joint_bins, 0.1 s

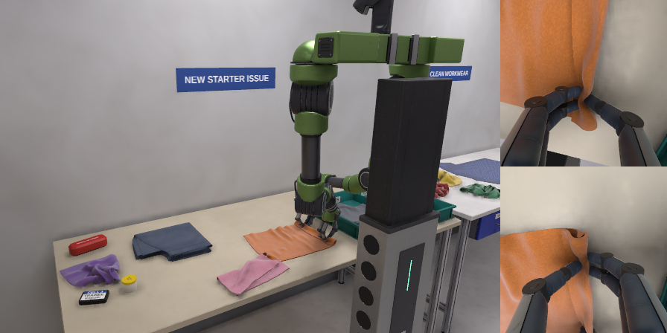R joints -2 9 70 42 -80 84, 506 -126 22, 0 3 -100, 0 -100 -3, 7, tips 0 -11 143, 12 13 145, -12 13 146. L joints -50 4 78 22 -59 133, 336 -122 23, 0 16 -99, 0 -99 -16, 3, tips 0 9 143, 12 -11 145, -12 -11 145. Torso joints 788. Base. Camera -803 968 815, 83 -49 -28, -51 -86 0

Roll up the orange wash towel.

128 128 130 128 127 130 0 128 128 128 128 128 128 128 128 128 132 124 133 137 130 121 0 128 128 128 128 128 128 128 128 128 128 128 128 128
